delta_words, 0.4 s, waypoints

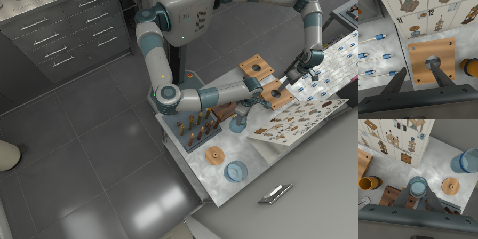R 342 940 400, 13 98 -12, -65 0 -76, 49. L 676 1028 662, 0 100 0, -87 0 -49, 83. Base. Camera 1901, 2 92 39, 100 -2 0

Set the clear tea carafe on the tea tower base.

R left 41 down 1 away 156 tipaway 1 close 6 L right 0
